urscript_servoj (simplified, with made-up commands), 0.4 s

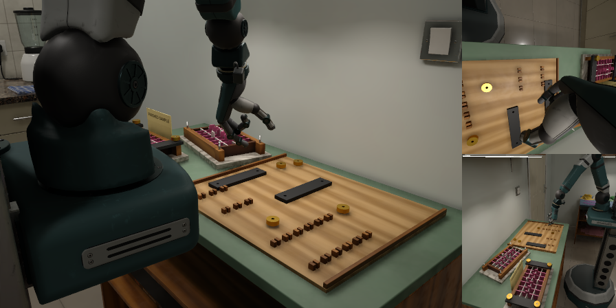R joints -33 18 126 15 -100, 457 216 1006, 64 -29 -71, -36 70 -61, 41, tips 15 8 125, 15 85 126, 7 43 74. Torso joints 703. Base. Camera -66 -448 1254, 54 78 -33, 82 -57 -1
servoj([-0.5766, 0.3205, 2.2047, 0.2631, -1.7442])
rq_move(145)
set_thumb([0.015, 0.008, 0.125])
set_index([0.015, 0.085, 0.126])
set_middle([0.007, 0.043, 0.074])
set_torso([0.703])
set_base([0.000, 0.000, 0.0000])

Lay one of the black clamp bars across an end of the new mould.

servoj([-0.6468, 0.4896, 2.0814, 0.0405, -1.2041])
rq_move(193)
set_thumb([0.016, 0.024, 0.123])
set_index([0.016, 0.069, 0.124])
set_middle([0.006, 0.043, 0.073])
set_base([0.000, 0.000, 0.0003])
